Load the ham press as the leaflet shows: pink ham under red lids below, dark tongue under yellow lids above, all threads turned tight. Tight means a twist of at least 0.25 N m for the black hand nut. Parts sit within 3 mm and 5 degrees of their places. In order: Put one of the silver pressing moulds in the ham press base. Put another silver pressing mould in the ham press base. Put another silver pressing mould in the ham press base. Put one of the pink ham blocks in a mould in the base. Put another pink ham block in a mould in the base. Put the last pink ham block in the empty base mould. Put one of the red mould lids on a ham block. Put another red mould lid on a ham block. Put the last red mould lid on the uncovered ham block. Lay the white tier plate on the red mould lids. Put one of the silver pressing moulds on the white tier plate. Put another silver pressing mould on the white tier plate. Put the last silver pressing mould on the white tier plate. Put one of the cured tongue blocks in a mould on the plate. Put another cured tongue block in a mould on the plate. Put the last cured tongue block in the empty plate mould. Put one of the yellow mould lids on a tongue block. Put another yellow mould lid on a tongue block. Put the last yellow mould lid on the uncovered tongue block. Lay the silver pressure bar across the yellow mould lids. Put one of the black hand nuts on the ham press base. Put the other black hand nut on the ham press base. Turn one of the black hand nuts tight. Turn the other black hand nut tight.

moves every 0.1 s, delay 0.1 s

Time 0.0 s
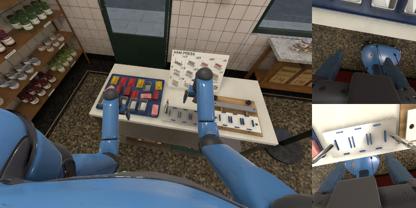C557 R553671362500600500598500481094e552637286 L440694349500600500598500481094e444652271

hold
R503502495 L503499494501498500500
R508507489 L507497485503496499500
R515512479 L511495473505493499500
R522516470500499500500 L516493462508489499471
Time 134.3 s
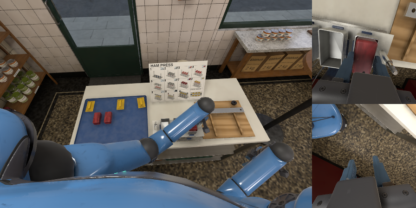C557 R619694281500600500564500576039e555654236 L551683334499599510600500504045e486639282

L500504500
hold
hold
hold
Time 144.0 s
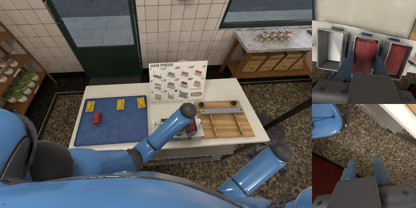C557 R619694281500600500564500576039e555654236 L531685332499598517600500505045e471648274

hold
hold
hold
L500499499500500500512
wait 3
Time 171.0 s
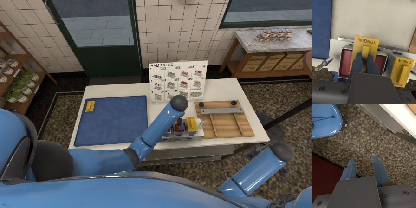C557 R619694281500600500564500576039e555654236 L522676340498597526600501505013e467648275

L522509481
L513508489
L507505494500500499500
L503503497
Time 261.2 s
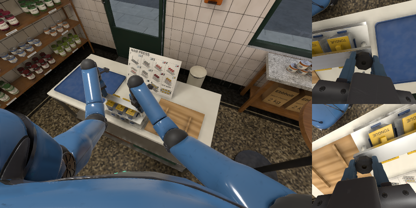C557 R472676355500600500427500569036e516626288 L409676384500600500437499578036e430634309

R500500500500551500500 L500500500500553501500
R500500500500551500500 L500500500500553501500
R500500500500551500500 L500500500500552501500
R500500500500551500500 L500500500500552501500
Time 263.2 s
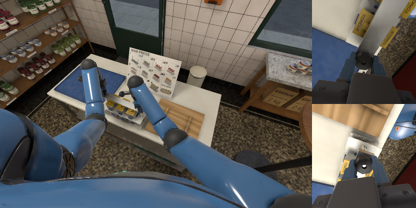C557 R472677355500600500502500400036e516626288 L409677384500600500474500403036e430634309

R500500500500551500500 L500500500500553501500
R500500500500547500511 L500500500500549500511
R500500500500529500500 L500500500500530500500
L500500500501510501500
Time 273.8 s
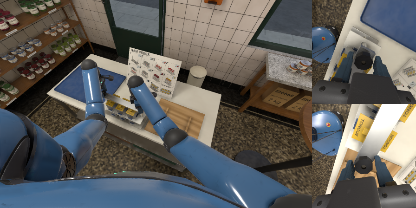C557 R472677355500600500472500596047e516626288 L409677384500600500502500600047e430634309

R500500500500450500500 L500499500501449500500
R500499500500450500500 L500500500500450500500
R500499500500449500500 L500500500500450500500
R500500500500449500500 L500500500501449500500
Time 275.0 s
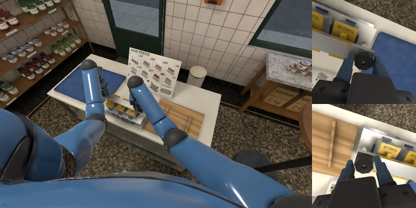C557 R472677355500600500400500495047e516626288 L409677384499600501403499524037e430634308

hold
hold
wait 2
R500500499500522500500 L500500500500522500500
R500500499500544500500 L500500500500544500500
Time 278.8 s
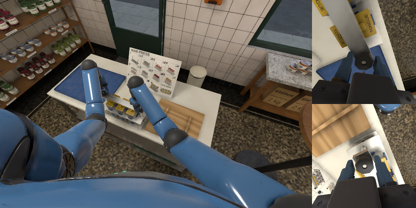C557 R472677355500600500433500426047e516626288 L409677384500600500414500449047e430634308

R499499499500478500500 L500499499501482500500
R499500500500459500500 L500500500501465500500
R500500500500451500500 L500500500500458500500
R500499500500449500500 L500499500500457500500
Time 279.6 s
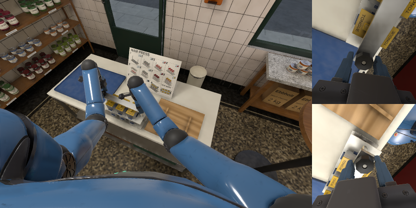C557 R472677355500600500538500407047e516626288 L409677384499600500492500400047e430634308

R500500500500450500500 L500499499500457500500
R500500500500449500500 L500499500501457500500
R501499500500449500500 L500500500501457500500
R501500500500450500500 L500500499500456499500
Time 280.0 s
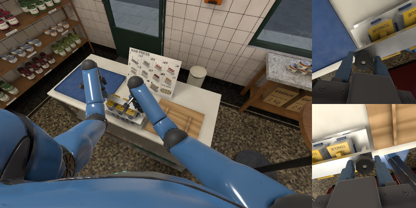C557 R472677355500600500592500461047e516626288 L409677384499600501556501417047e431634308

R500500499500450500500 L500499500500456499500
R500500499500449500500 L500499500500457500500
R500500500500449500500 L500500500500457500500
R500500500500449500500 L500500499500457500500
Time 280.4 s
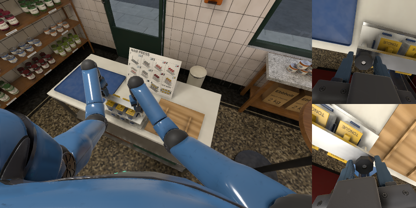C557 R472677355500600500593500538047e516626288 L409677384500600500595501470047e430634308

R500499500500450500500 L500500499500457500500
R500499500500450499500 L500500500501457500500
R500499500500449500500 L500499500501457500500
R500500499500449500500 L500499500500456500500
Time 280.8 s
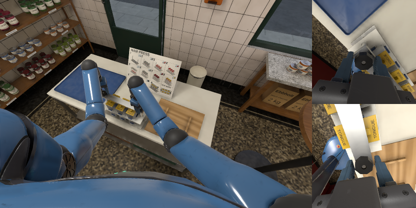C557 R472677355500600500539500592047e516626288 L409677384499600501593500536047e430634308

R500500499500449500500 L500500500500456500500
R500500500500449500500 L500500500500457500500
R500499500500450500500 L500500499501457499500
R500499500500450500500 L500499499501457500500
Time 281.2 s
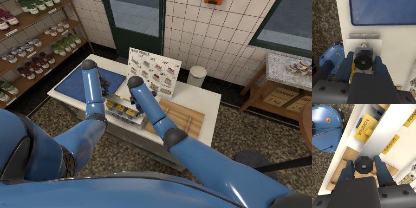C557 R472677355500600500462500593047e516626288 L409677384499600500551500586047e430634309

R500499500500449500500 L500499499500456500500
R500500500500449500500 L501499500500457500500
R500500500500449501500 L500500500500457500500
R500499500500453501500 L500500500501459500500
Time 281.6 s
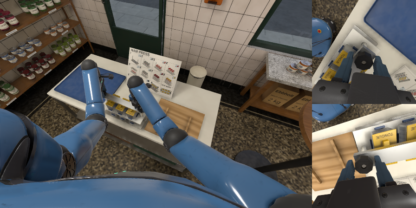C557 R472677355501600500408501539047e516626288 L409677384499600500486500599047e430634308

R501499500500472500500 L500500500501475500500
R500500499500491500500
R500500499
R500500500501500500478 L500499500500500500478
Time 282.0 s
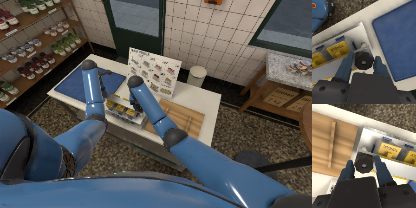C557 R472677355500600500400500495047e516626288 L409677384499600501449499586047e430634308

hold
hold
hold
hold
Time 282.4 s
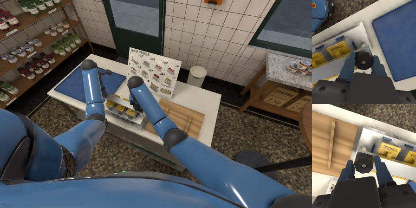C557 R472677355500600500400500495040e516626288 L409677384499600500449499586037e430634308

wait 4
R500500499
hold
hold
R500501499499522500500 L500500500500520500500
R500501499499545500500 L500500500500539500500
R499501499500552500500 L500500500500544500500
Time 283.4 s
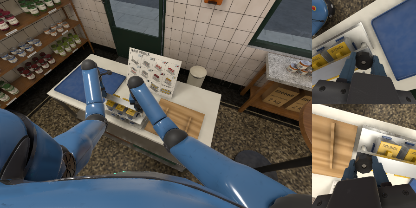C557 R472677355500600500400500509036e516626288 L409677384499600501460499592036e430634308

R499501499500553500500 L500500500500545500500
R499501499500553500500 L500500500499545500500
R499501499500553500500 L500500500499545500500
R499501499500553500500 L500500500499545501500
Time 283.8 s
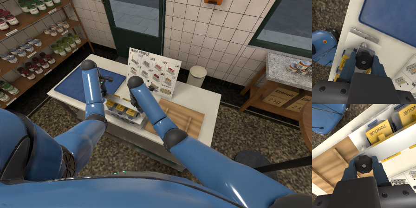C557 R472677355500600500430500571036e515626288 L409677384500600501519499598036e430634308

R499501500500552500500 L500500500499545501500
R498501500500552500500 L500500500499545501500
R498501500500553500500 L500500500499545501500
R498501500500553500500 L500500500499545501500
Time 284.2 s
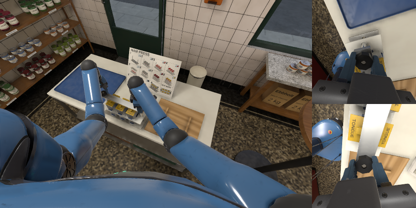C557 R472677355500600500513500599036e516626288 L409677384500600501583499556036e430634308

R498501501500553500500 L500500500499545501500
R499501501500553500500 L500500500500545501500
R499501501501553500500 L500500500500545501500
R499501501501553500500 L500500500500545502500
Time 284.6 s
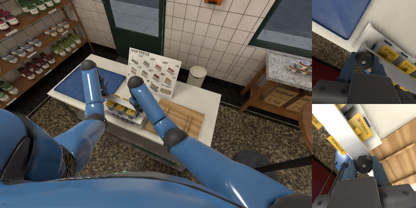C557 R472677355500600500581500558036e516626288 L409677384501600501599499490036e430634309

R499501501500553500500 L500500500500545502500
R499501501500553500500 L500500500500545501500
R500501502500553500500 L500500500500545501500
R500501501500553500500 L500500500500545501500
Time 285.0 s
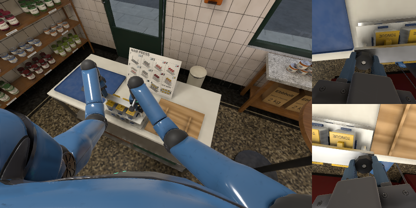C557 R472677354500600500598500481036e516626288 L409677384501600500570500428036e430634309

R500501501500553499500 L500500500500545501500
R500501501500553499500 L500500500500545501500
R500501501500553499500 L500500500501545501500
R501501501500552499500 L500500500501545501500
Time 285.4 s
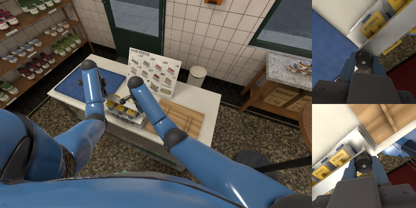C557 R472677354500600500553500415036e516626288 L409678384500600500508500400036e430634309

R501501501500552499500 L500500500500545501500
R501501500500553499500 L500500500500545501500
R501501500500550500500 L500500500501542501500
R501501500500531500500 L500500500501526501500
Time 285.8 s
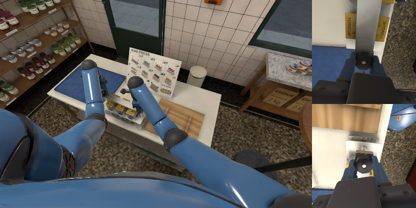C557 R472678355500600500486500401036e516626288 L409678384500600500450500414036e430634309

L500500500500510500500
L500500500500504500500
hold
R500501500500503499518 L500500500500503500518
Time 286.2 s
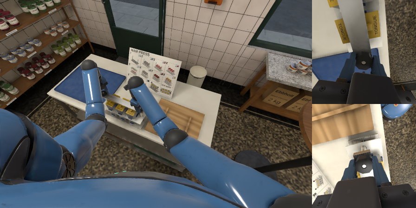C557 R472678355500600500452500412036e516626288 L409678384500600500427500432036e430634308

hold
hold
R500500500500502500500
hold
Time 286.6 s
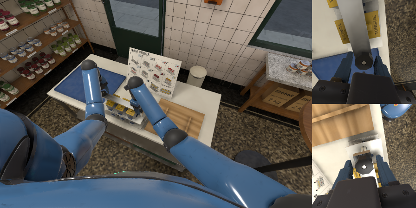C557 R472678355500600500451500413054e516626288 L409678384500600500426500433054e430634308

hold
R501498500 L500498499
R501490499 L501490499
R501481498 L501481498501500501500
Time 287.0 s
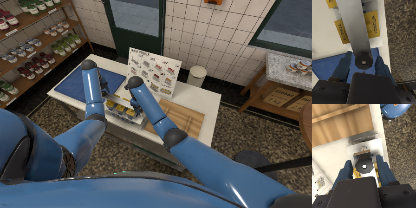C557 R472677355500600500450500413054e516626288 L409677384500600500425500434054e430634308

R504475493503500502500 L502476493506500502500
R510474485506500504500 L504477484510500503500
R517481473508500505500 L508482471512500503500
R523489464509500506516 L512489461512500503516
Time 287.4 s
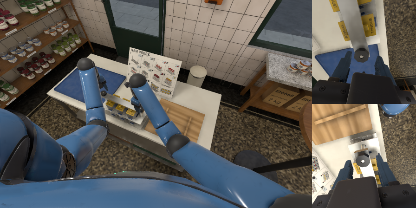C557 R475667350496600506450504414054e519631283 L411667379496599511425505434054e432638303

R525498461509500506500 L513497456510500503500
R523504464509500506500 L512503457507500502500
R517507473507500504500 L509506467504500501500
R511507483504500503500 L505505479503500501500
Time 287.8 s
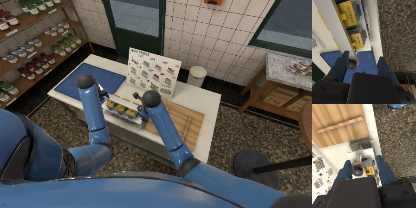C557 R485666335487597521449511415064e530645266 L415666362493597525424511435070e437649283

R505504493 L502504491
R501502499500500500500
hold
hold
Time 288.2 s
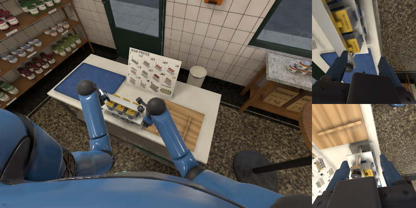C557 R487667331485596523449512415070e535649259 L417668357492596527424512436070e440651274

hold
hold
hold
hold
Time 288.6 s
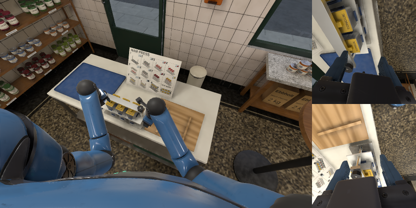C557 R487667331485596523449512415070e535649259 L417667357492596527424512436070e440651275

hold
hold
hold
hold
hold
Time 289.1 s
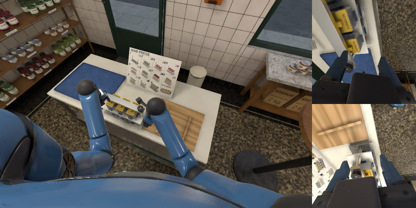C557 R487668331485596523449512415070e535648259 L417668357492596527424512436070e440651275

hold
hold
hold
hold
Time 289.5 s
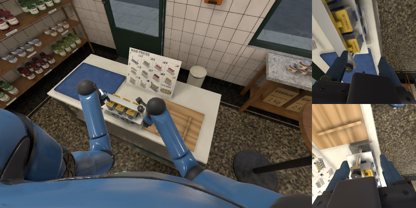C557 R487667331485596523449512415070e535648259 L417668357492596527424512436070e440651275

hold
hold
hold
hold
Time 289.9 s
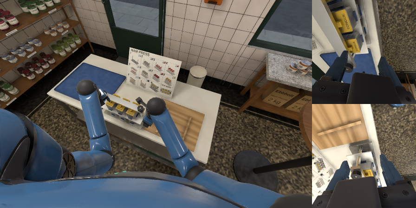C557 R487667331485596523449512415070e535648259 L417668357492596527424512436070e440651275

done
